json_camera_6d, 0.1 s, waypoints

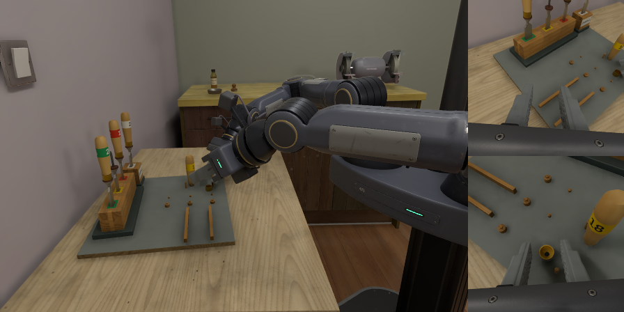R -71 63 942, -48 85 -23, -71 -22 66, 35. L -60 34 616, -66 36 66, 59 -30 75, 31. Base. Camera 436, -3 -94 -35
{"right": {"position": [-0.071, 0.063, 0.942], "rotation": [-0.511, -0.484, -0.711, -0.713, -0.223, 0.664], "gripper": 0.035}, "left": {"position": [-0.060, 0.034, 0.616], "rotation": [-0.466, -0.885, 0.016, 0.586, -0.296, 0.754], "gripper": 0.031}, "base": [0.000, 0.000, 0.000]}

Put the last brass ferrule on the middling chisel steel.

{"right": {"position": [-0.074, 0.084, 0.945], "rotation": [-0.517, -0.476, -0.712, -0.712, -0.222, 0.666], "gripper": 0.035}, "left": {"position": [-0.060, 0.034, 0.616], "rotation": [-0.463, -0.886, 0.007, 0.585, -0.300, 0.753], "gripper": 0.031}, "base": [0.000, 0.000, 0.000]}
